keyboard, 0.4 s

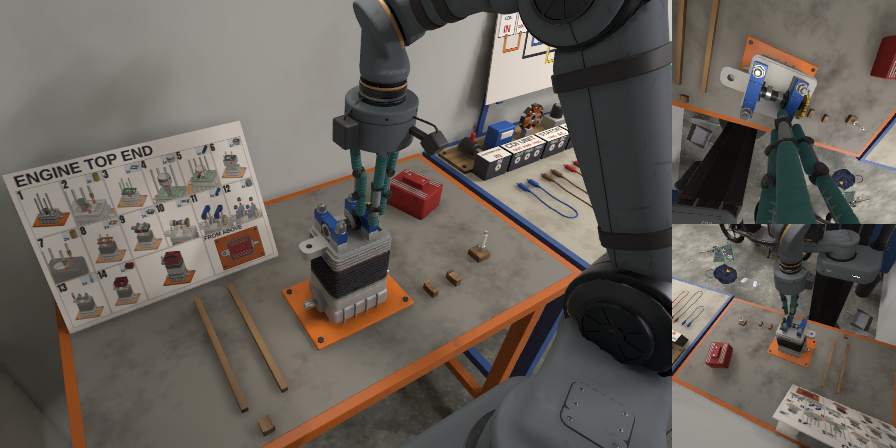R 67 444 559, 0 100 0, -8 0 100, 23. Base. Camera 684, 1 65 76, 100 -2 0

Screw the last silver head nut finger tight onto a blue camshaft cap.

> d1 x23
